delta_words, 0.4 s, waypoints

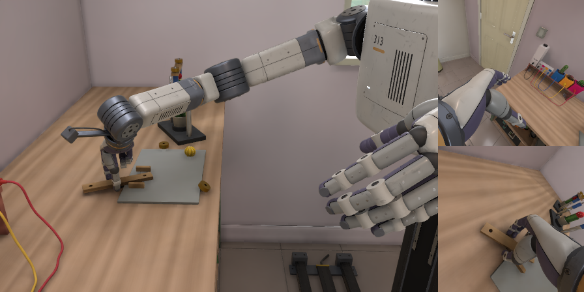R -255 494 874, 1 100 0, -40 1 92, 39, tips 15 19 125, 24 74 126, 7 74 125, -10 41 66, -22 39 59. L 134 188 360, -66 62 43, 54 -1 84, 96, tips 15 12 123, 21 -106 124, 4 -106 125, -13 -107 122, -28 -104 102. Base. Camera 513, 0 42 91, 100 0 0

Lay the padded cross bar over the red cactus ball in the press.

R right 0 tipaway 0 close 9t500506500i500493500m500495500r500500500l501500500 L right 0 B500500500
